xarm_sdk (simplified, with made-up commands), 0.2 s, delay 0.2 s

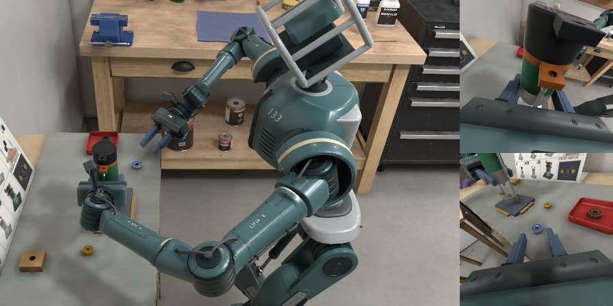R 432 -167 58, 63 65 -43, 71 -70 -1, 41. L 529 48 117, 0 -94 -34, -100 0 0, 58. Base. Camera 356 1043 988, -11 -78 -61, -99 8 7
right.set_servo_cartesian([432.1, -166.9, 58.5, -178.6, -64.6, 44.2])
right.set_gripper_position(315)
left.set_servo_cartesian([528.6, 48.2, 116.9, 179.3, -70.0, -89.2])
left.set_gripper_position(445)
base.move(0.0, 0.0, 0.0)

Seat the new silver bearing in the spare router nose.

right.set_servo_cartesian([451.2, -145.5, 38.4, -178.6, -64.6, 44.3])
left.set_servo_cartesian([528.0, 48.4, 119.2, 179.5, -70.2, -89.3])
left.set_gripper_position(359)
base.move(-0.2, 0.1, 0.0)
